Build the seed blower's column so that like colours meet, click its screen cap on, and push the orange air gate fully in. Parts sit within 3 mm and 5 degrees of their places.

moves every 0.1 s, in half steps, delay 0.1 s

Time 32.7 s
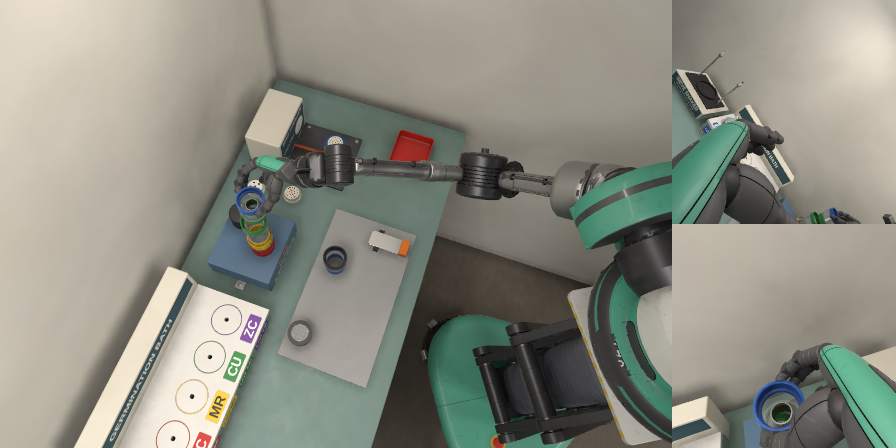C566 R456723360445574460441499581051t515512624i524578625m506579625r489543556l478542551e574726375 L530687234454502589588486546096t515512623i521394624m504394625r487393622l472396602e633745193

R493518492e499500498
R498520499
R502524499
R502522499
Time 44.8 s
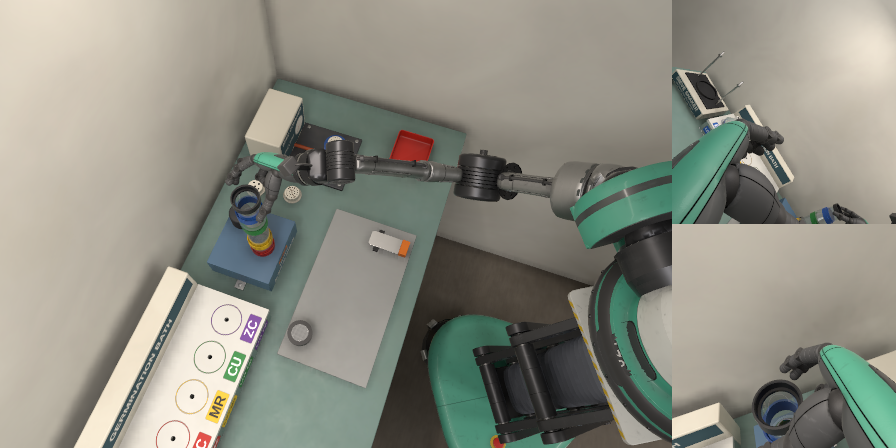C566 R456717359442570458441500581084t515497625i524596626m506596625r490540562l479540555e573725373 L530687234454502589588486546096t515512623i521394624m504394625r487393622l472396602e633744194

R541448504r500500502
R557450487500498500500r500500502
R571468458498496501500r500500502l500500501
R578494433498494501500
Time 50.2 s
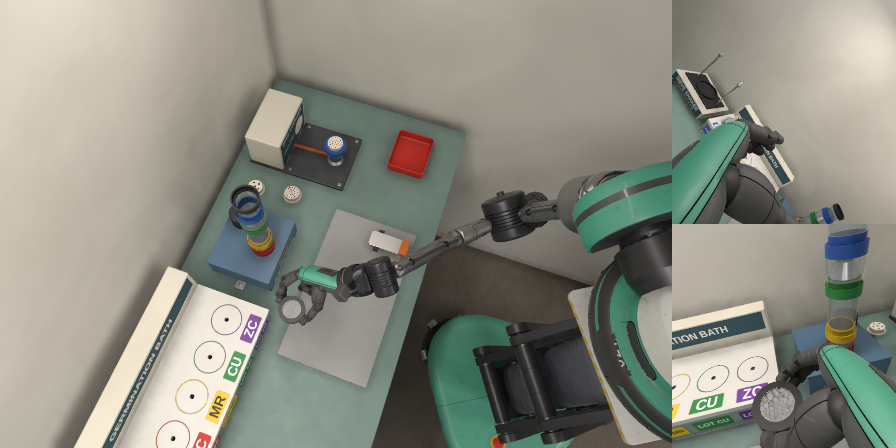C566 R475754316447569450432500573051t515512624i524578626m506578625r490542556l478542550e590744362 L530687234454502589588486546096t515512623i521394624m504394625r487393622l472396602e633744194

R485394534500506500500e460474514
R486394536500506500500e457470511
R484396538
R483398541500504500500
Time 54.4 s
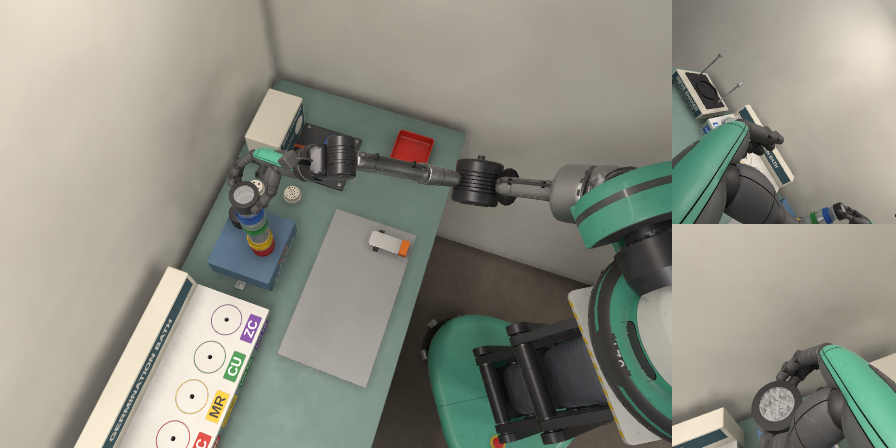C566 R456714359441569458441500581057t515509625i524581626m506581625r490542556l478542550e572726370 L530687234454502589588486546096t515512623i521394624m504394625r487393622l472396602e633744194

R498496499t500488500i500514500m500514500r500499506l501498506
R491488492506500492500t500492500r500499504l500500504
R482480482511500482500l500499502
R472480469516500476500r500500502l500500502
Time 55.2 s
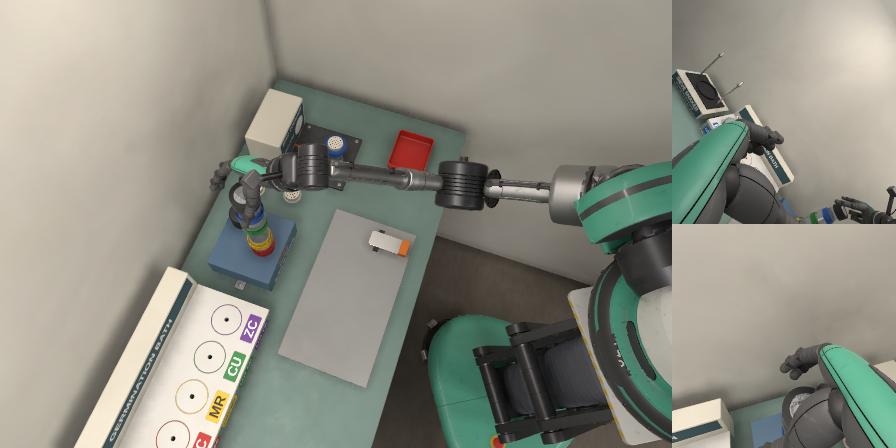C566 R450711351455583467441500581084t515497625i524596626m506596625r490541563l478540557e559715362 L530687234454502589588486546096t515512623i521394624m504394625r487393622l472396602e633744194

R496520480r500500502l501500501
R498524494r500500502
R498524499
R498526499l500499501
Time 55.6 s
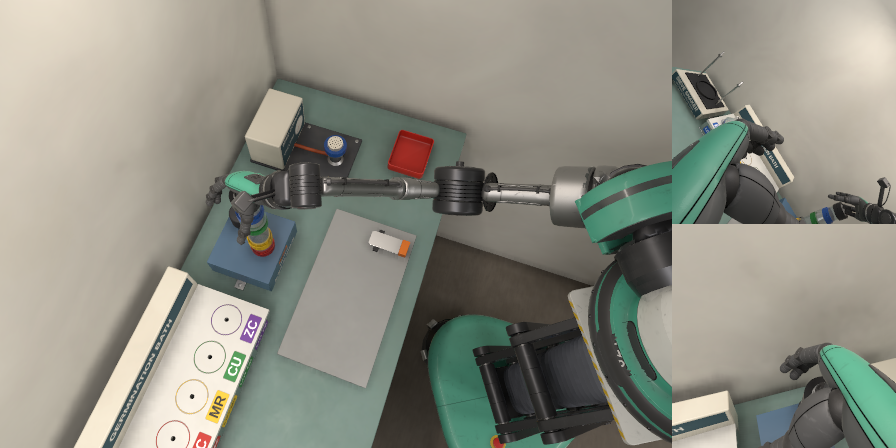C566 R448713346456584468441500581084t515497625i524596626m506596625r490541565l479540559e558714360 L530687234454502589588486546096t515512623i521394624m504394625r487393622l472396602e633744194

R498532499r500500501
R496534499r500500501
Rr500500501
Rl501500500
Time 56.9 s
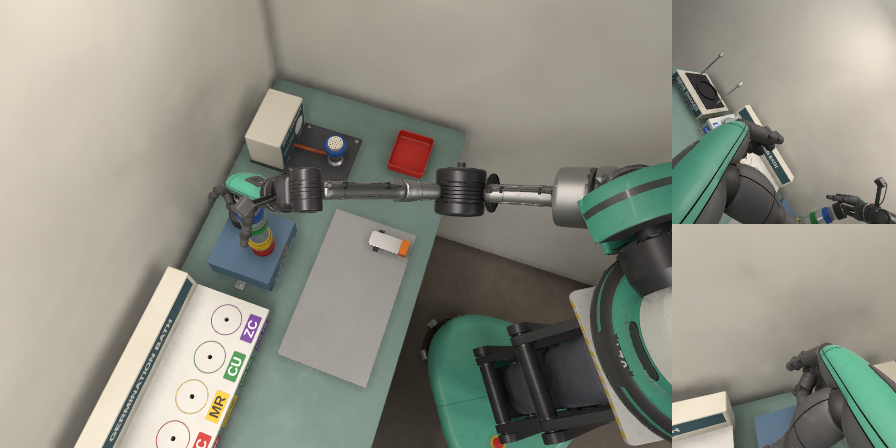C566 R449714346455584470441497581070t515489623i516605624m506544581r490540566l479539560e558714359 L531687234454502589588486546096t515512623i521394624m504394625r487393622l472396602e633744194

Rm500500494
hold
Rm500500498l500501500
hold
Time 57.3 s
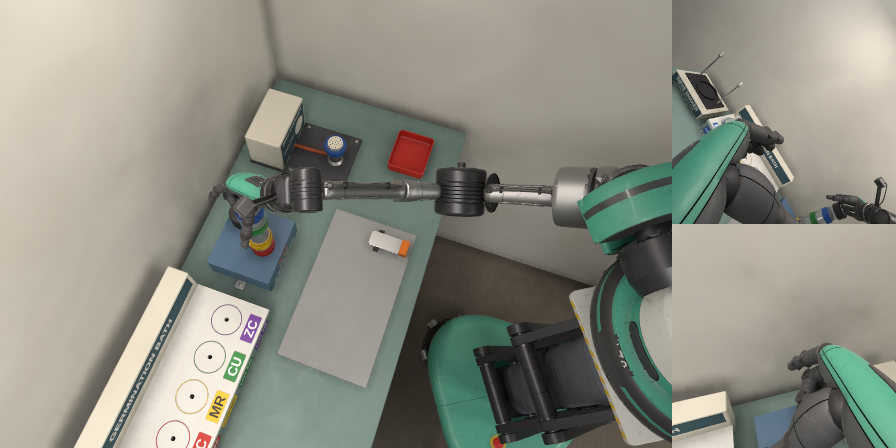C566 R449714346455584470441497581072t515488623i515605624m506544574r490540566l479540560e558714359 L531687234454502589588487546096t515512623i521394624m504394625r487393622l472396602e633744194

Rr501501501
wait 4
Rl500499499
R496528501t501508502i500491502r500501500l500499500
R496520501t501514502i500486502
R497510503t500516501i500484501
R499498502t500512500i500494500
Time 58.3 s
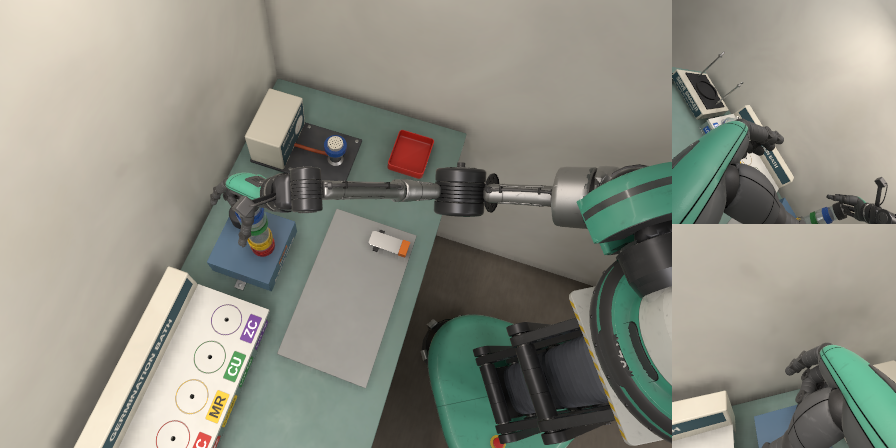C566 R449714346456585470441498581053t516500625i515592626m506544574r490540566l479539560e558714359 L530687234454502589588486546096t515512623i521394624m504394625r487393622l472396602e633744194

R499484504t500503500i500496500
R501462502t500501500i500498500
R507446502498502501500t500506500i500492500m500500499r500500499l500501499
R536450502499508502500t500513500i500487500m500500497r500500497l501500498
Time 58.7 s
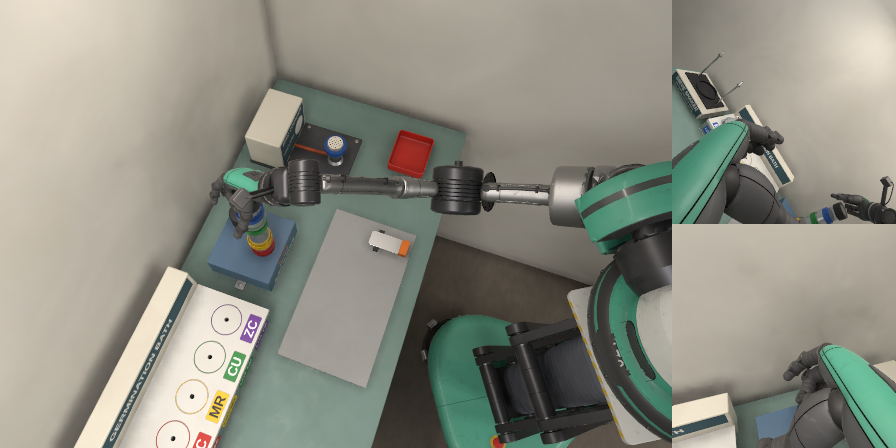C566 R449708346456584468442500581045t515505625i515587625m506544574r490541566l479539560e557711359 L530687234454502589588486546096t515512623i521394624m504394625r487393622l472396602e633744194

R569464506499514502500t500501500i500499500m500499500r500499500l501500500
R595484511499520504500i500505500m500500501l500500501
R608498511499524504500m500500502e546548540
R612520510499526504500
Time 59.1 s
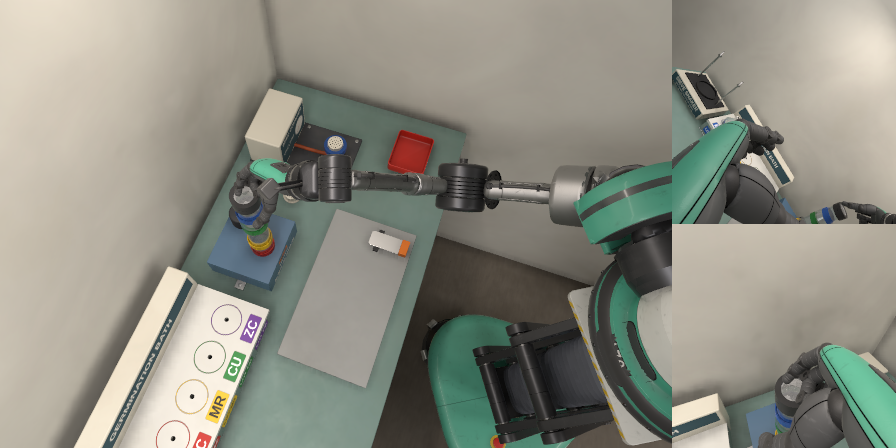C566 R466703348449582474452499588043t515507625i515586626m506544574r490540566l479539560e563719365 L530687234454502589588486546096t515512623i521394624m504394625r487393622l472396602e633744193

R609534509499524504500
R603550509499524502500
R598558508501526502500
R597566508501526502500
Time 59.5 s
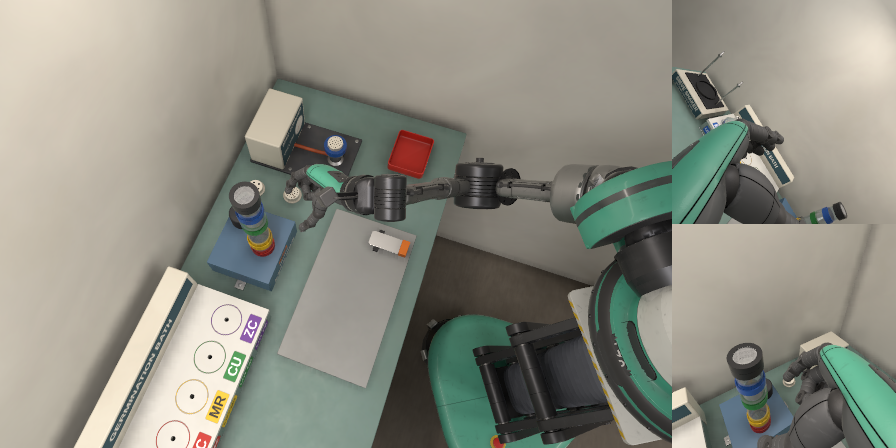C566 R484710350444580481466498594044t515506625i515587625m506544574r490540566l479539560e572727370 L530687234454502589588486546096t515512623i521394624m504394625r487393622l472396602e633744194

R594570507499526504500e576544523
R590572508499524504500
R588574507499524504500
R588576507501526502500
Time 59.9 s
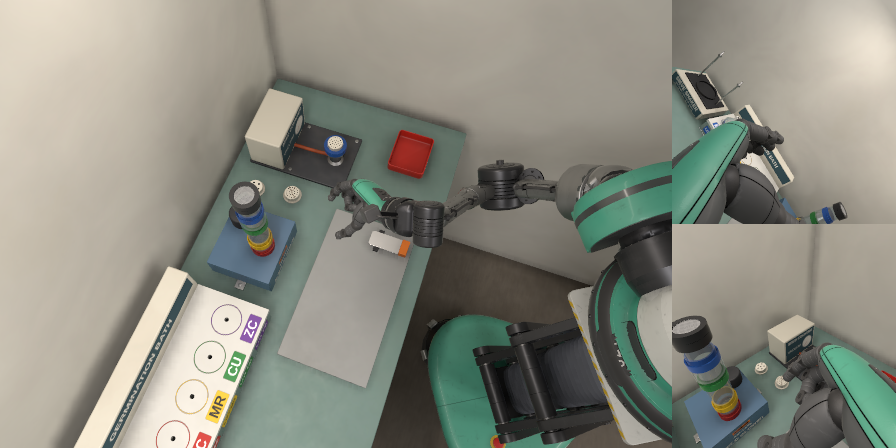C566 R502724351438578491483498598044t515506625i515587625m506544574r490540566l479539560e587736374 L530687234454502589588486546096t515512623i521394624m504394625r487393622l472396602e633744193

R588576507501526502500e583526512
R585578506499524504500e586522509
R583580506499524504500e600532484
R583580506499524504500e614542455
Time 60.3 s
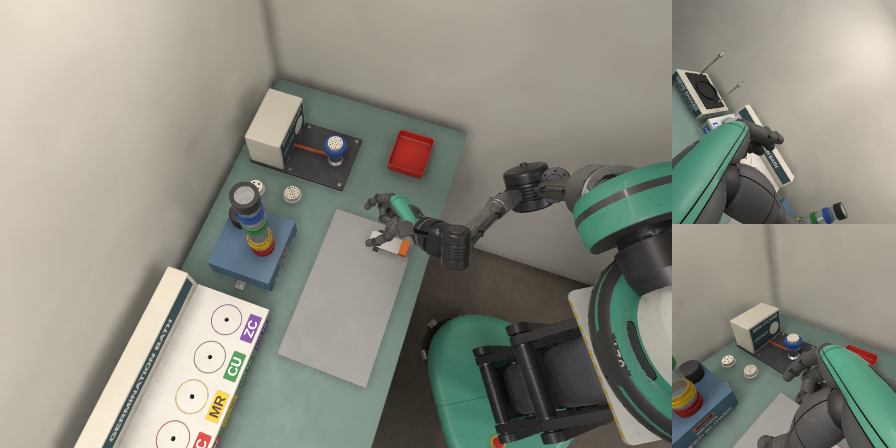C566 R521742353435576503502498600044t515506625i515587625m506544574r490540566l479539560e610744375 L530687234454502589588486546096t515512623i521394624m504394625r487393622l472396602e633744194

R585578506499524504500e625538435
R585578504501524504500e629526428
R583578506501524504500e625510424
R578578508501524504500e607492447
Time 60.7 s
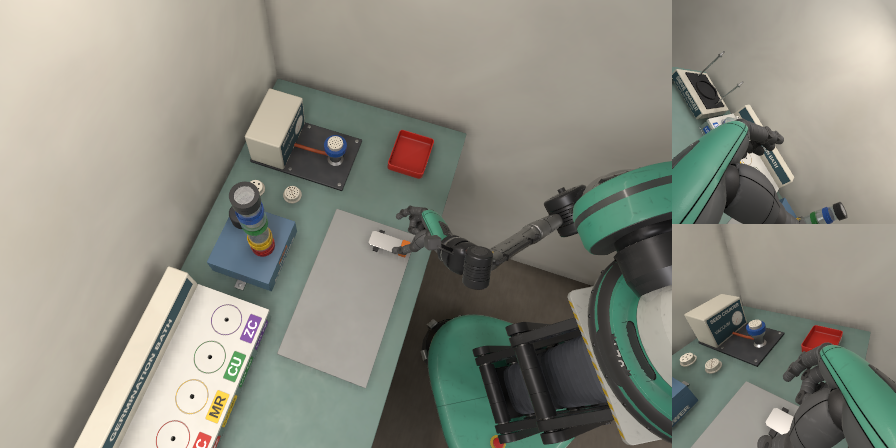C566 R538757355434574514519499598044t515506625i515587625m506544574r490540566l479539560e636750362 L530687234454502589588486546096t515512623i521394624m504394625r487393622l472396602e633744193

R571580508499522504500e582482473
R553582509499520502500e553482490
R532584509499516502500e524488503
R509572510e502496508
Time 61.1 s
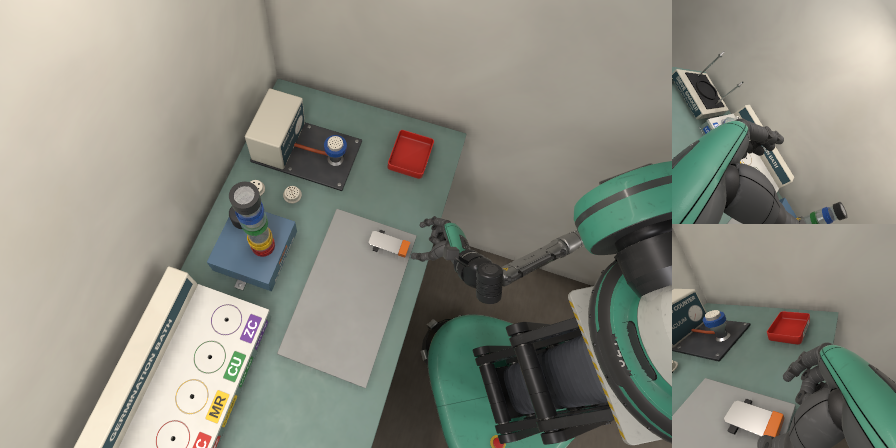C566 R549774357435572522532500595044t515506625i515587625m506544574r490540566l479539560e648746359 L530687234454502589588486546096t515512623i521394624m504394625r487393622l472396602e633744194

R495558510500504500500e493502504
R492532507
R496510501
hold
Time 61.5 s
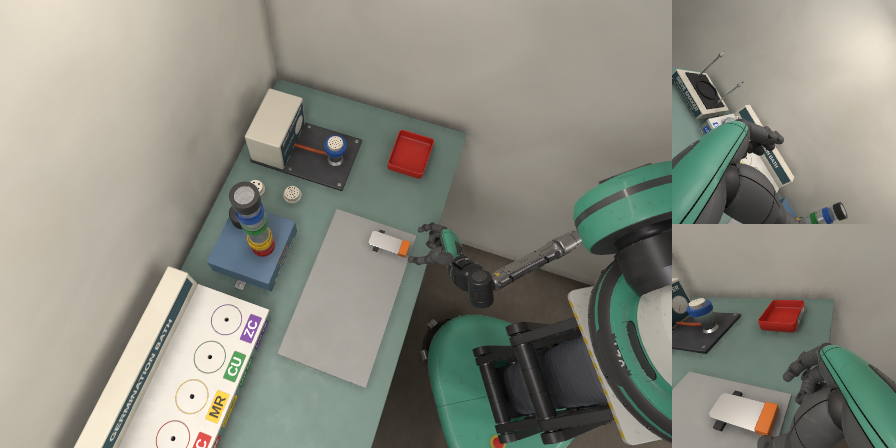C566 R548782358435572524534500594044t515506625i515587625m506544574r490540566l479539560e647747359 L530687234454502589588486546096t515512623i521394624m504394625r487393622l472396602e633744194

hold
hold
R492516502t500502500i500498500
R483532505500502500500t500508500i500492500
R479540506t500511500i500488500
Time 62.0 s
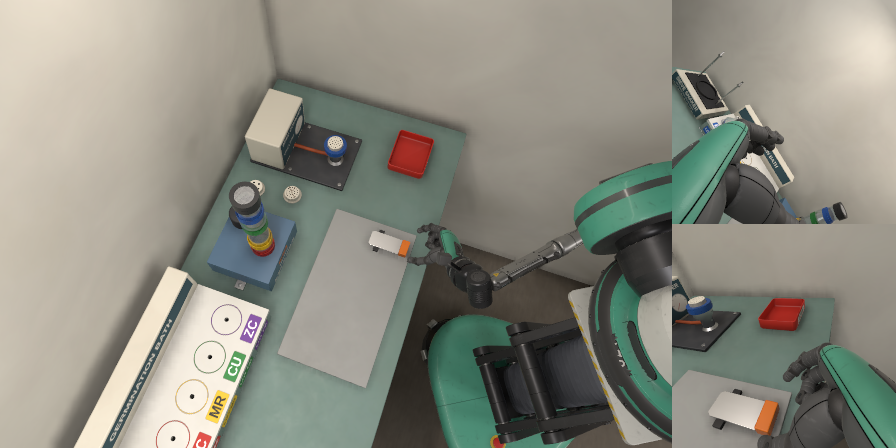C566 R547785359435572524534500594041t515509625i515585626m506544574r490540566l479539560e646747358 L530687234454502589588486546096t515512623i521394624m504394625r487393622l472396602e633744194

R479538506t500510500i500488500
R483534505t500509500i500488500
R487526504t500509500i500495500
R492514502t500508500i500495500
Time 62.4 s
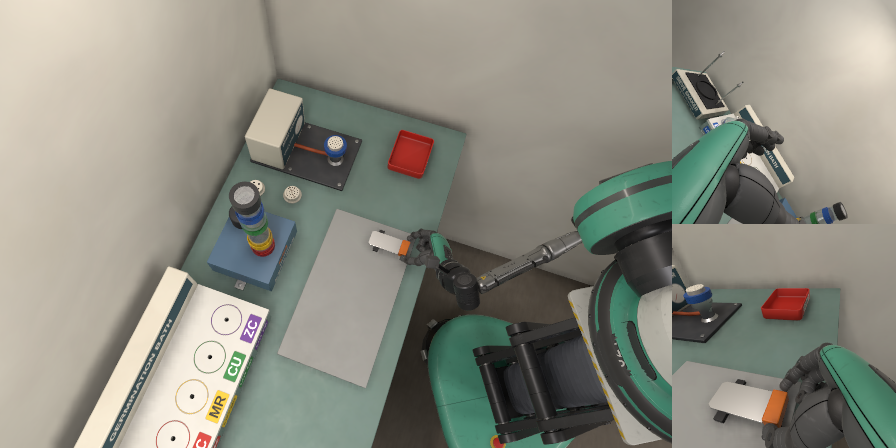C566 R543792360435572524535500594023t515520625i515572626m506544574r490540566l479539560e643749357 L530687234454502589588486546096t515512623i521394624m504394625r487393622l472396602e633744194

Rt500502499i500495499
Rt500508498i501487497m500500497r500501498l500500497
Rt501516495i502479494r500500497l501500497
Rt501518496m500500497
R500500500t502521495i503480494m500500497r500500497l501501497
Ri503480495m500500497r500500497
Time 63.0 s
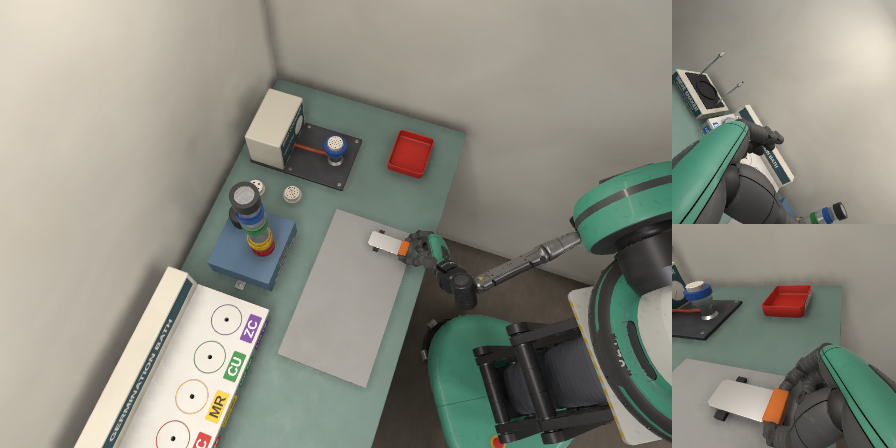C566 R543792360435572524535500594021t515520624i515569625m506544571r490540563l479539556e642749357 L530687234454502589588486546096t515512623i521394624m504394625r487393622l472396602e633744194

R500496500m500500497
R500476500m500500497r500500497l500500498e498500509
R500452500e499498511
R500444500t501521495m500500497r500501497l500500498
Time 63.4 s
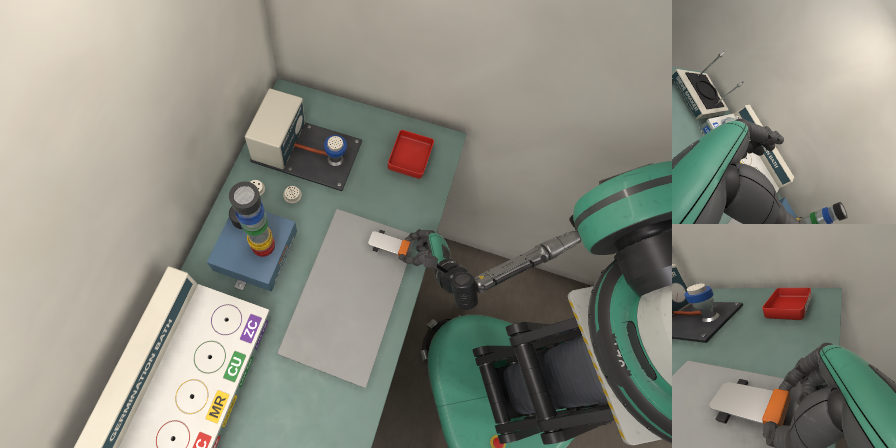C566 R543788360435572524535500594021t515520624i515569625m506544567r490540559l479540554e642749358 L530687234454502589588486546096t515512623i521394624m504394625r487393622l472396602e633745194

R500450500
R500470500m500500497l500501498
Rm500501498r499501498
hold
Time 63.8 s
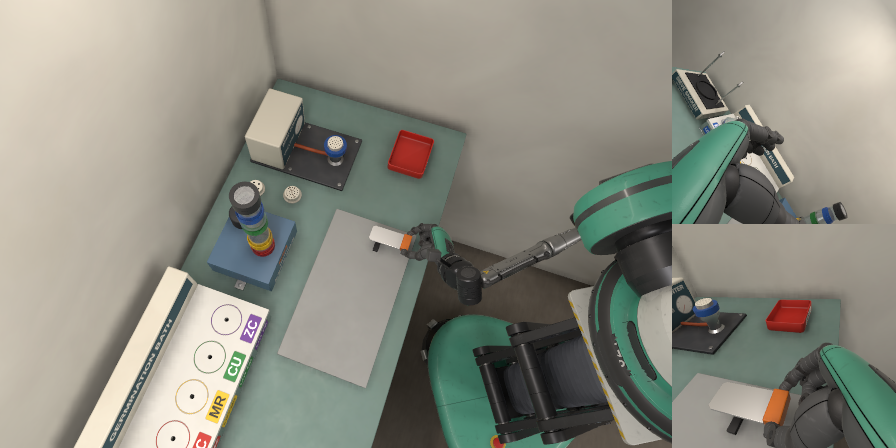C566 R543781360435572524535500594021t515520624i515569625m506544564r491541557l479541552e642749358 L530687234454502589588486546096t515512623i521394624m504394625r487393622l472396602e633744194

hold
R479500492r500502499l500501499
R456502480501500502500
R427504468e429524471
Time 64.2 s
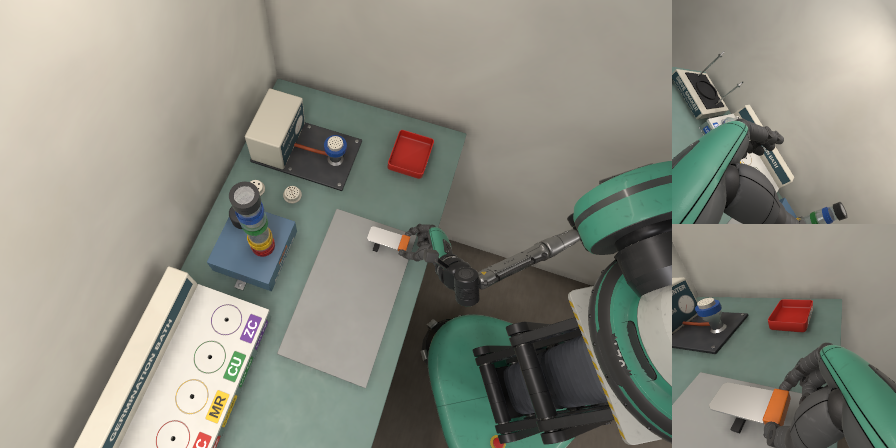C566 R540781359435572524535500594022t514520624i515569625m506545563r490542556l478542551e641749357 L530687234454502589588486546096t515512623i521394624m504394625r487393622l472396602e633744194

R411506460501500504500e412522466
R398506454e402518459
R396506452501498504500
R396504454
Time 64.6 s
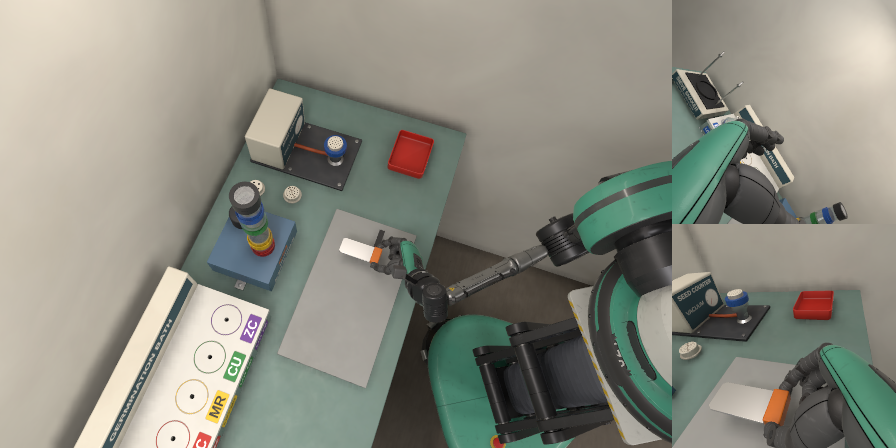C566 R522783351434571525535500594022t514520624i515569625m506545563r490543556l478542550e624754350 L530687234454502589588486546096t515512623i521394624m504394625r487393622l472396602e633744194

R400502459499498502500
R406502472499498502500
R414502486
R429502501
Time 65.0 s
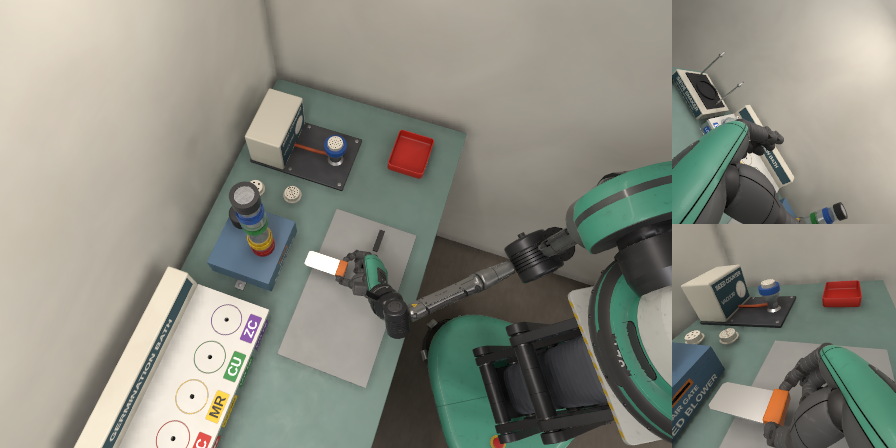C566 R500783344432569525534500594022t514520624i515569625m506545563r490543556l478542550e602752339 L530687234454502589588486546096t515512623i521394624m504394625r487393622l472396602e633744194

R444500507
R469498507
hold
hold
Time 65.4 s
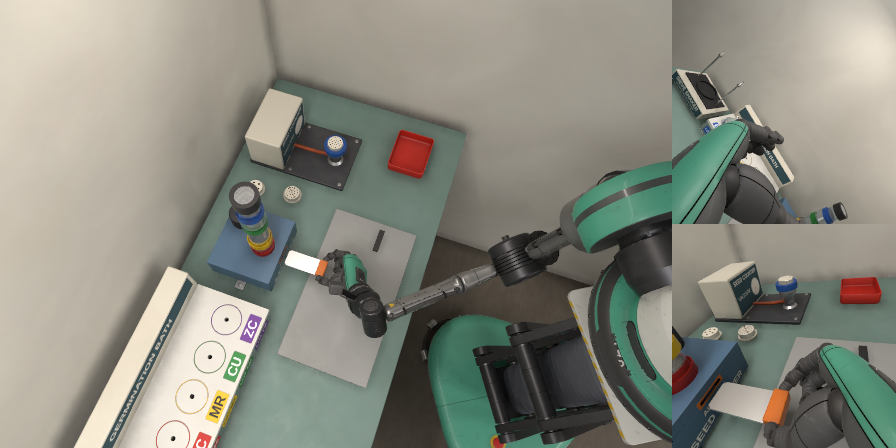C566 R492783345432569524534500594022t514520624i515569625m506545563r490543556l478542550e595750338 L530687234454502589588486546096t515512623i521394624m504394625r487393622l472396602e633744194

hold
R495500506501500502500
R490500509
R488498508
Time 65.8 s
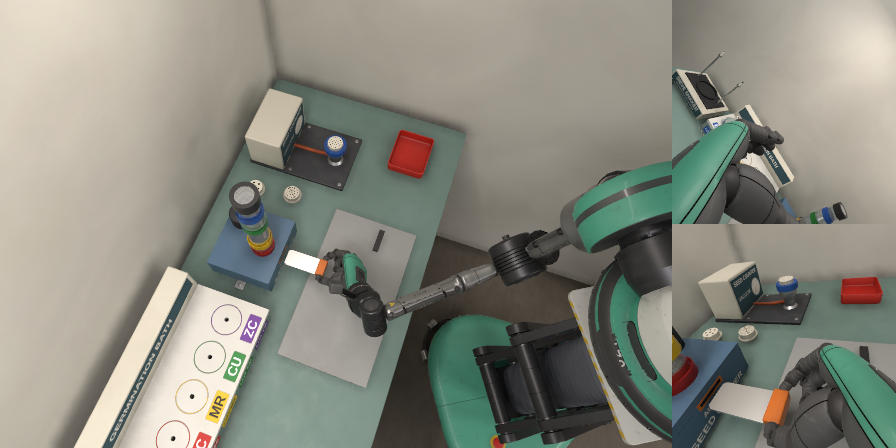C566 R491783345432569524534501594022t514520624i515569625m506545563r490543556l478542550e595750338 L530687234454502589588486546096t515512623i521394624m504394625r487393622l472396602e633744194

R489498505e490496507
R489498505
R487500506
hold
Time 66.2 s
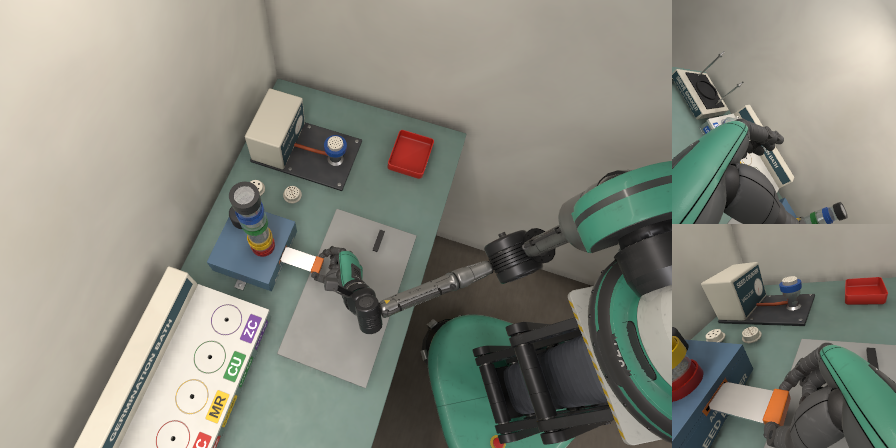C566 R489783347432569525534500594022t514520624i515569625m506545563r490543556l478542550e593749339 L530687234454502589588486546096t515512623i521394624m504394625r487393622l472396602e633744194

hold
R500498500
hold
Rt503520495m500500499
hold
R490500503
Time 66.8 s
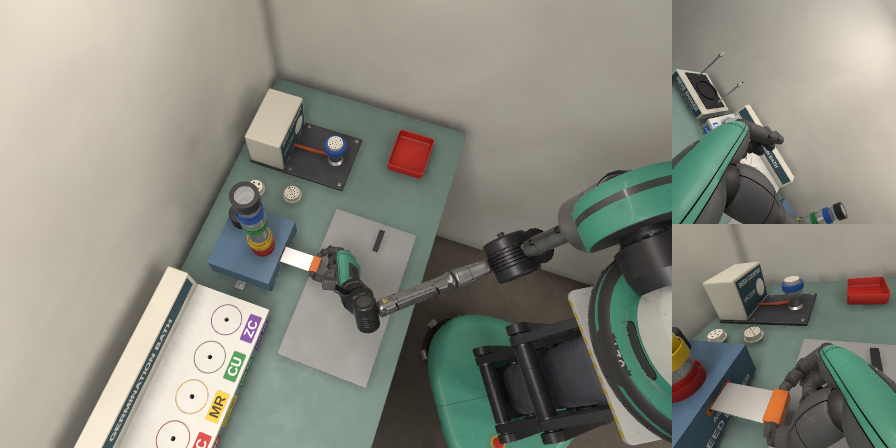C566 R488783347432569524534501594022t515520624i515569625m506545563r490543556l478542550e592749339 L530687234454502589588486546096t515512623i521394624m504394625r487393622l472396602e633744194

R470500511
R451498517
R441498520
R443498519
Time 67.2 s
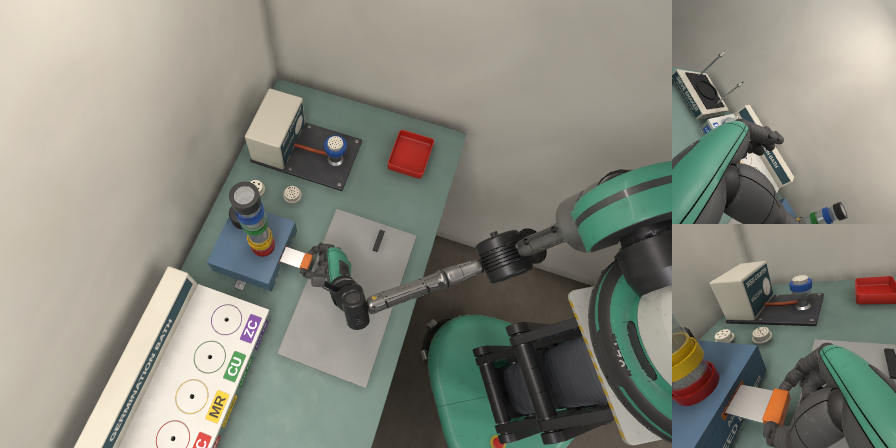C566 R481783349432569525534500594022t515520624i515569625m506545562r490543556l478542550e587747338 L530687234454502589588486546096t515512623i521394624m504394625r487393622l472396602e633744194

R451498519
R463498515
R474498510
R485498507
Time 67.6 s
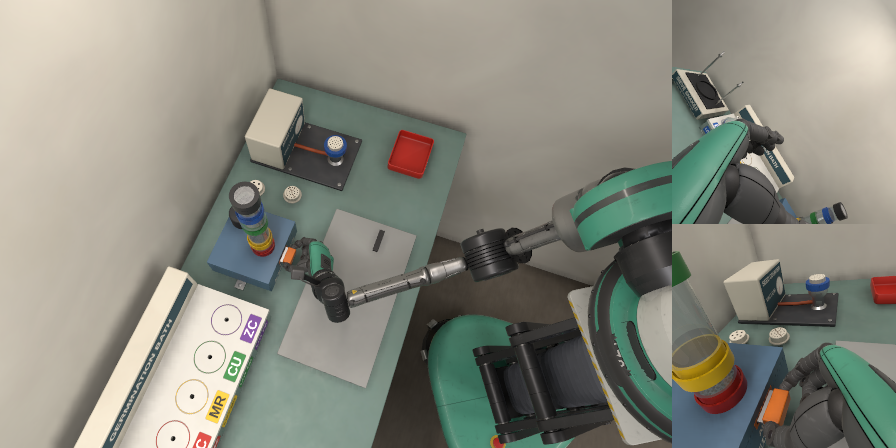C566 R472783353432569525534500594022t515520624i515569625m506545562r490543556l478542550e578741337 L530687234454502589588486546096t515512623i521394624m504394625r487393622l472396602e633744194

hold
hold
hold
R498500501501500504500t501515497i502485496
R498500501502500506500t501505499i501495499
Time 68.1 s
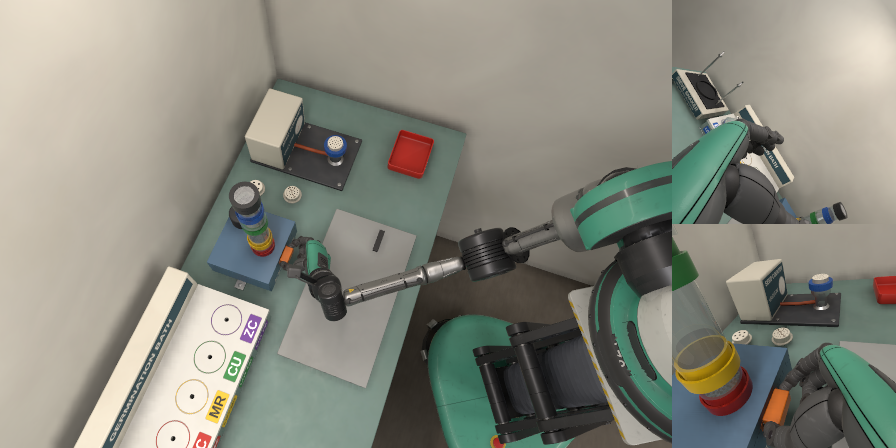C566 R470783353431568525534501594022t515520624i515570625m506545562r490543556l478542550e576740337 L530687234454502589588486546096t515512623i521394624m504394625r487393622l472396602e633744194

R500500500502500508500t500499500i500501500
R500500500502500506500i500501500
R500500500501500504500t501498500i500502500
R504498499t501498500i500502500
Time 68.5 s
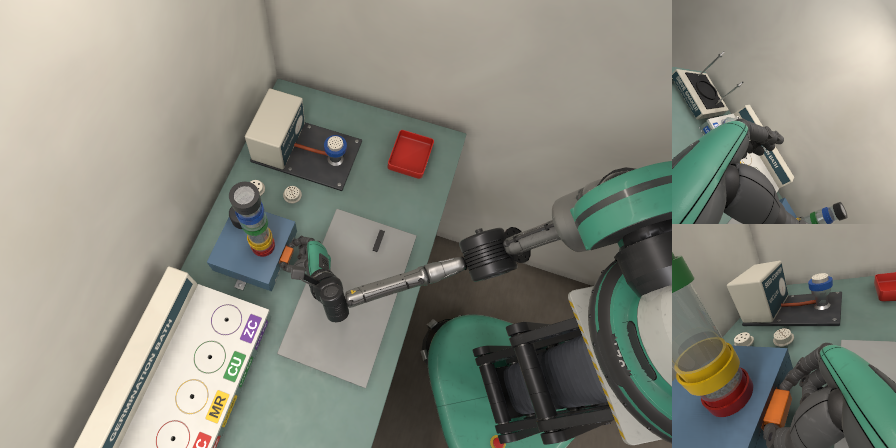C566 R470783353429565525534501594025t514518624i514572626m506545562r490543556l478542550e577740337 L530687234454502589588486546096t515512623i521394624m504394625r487393622l472396602e633744194

R523490493499500498500t501494500i501507500m500500502r500499501l500499501
R545478484498500494500t500492500i500510500m500499506r500499502l501497503
R568462475498500492500t500495500m500499509r500498506l500499504
R579448472i500504500m500499507r500499504l501498504
